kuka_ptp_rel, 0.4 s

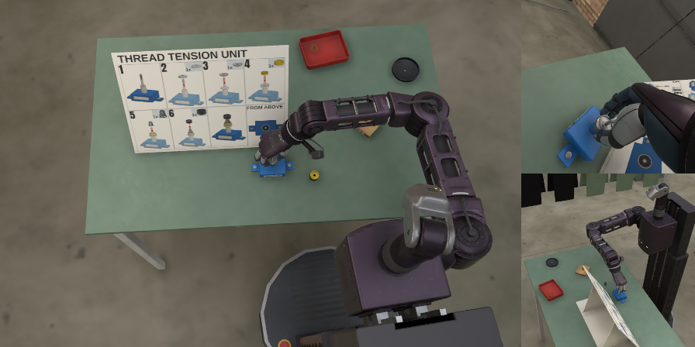R joints 83 9 -88 98 88 -55 -10, 387 172 62, 1 -1 -100, -12 99 -1, 22, tips 13 21 104, 20 54 106, 5 56 105, -8 35 50, -18 34 45. Torso joints 615. Base. Camera -66 281 1278, 33 -6 -94, -15 -99 0

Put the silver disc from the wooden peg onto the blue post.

GRIP(23.7)
SET_thumb({thumb_x 0.0, thumb_y -7.5, thumb_z 1.1})
SET_index({index_x 0.6, index_y 4.2, index_z 0.1})
SET_middle({middle_x 0.1, middle_y 4.7, middle_z 1.1})
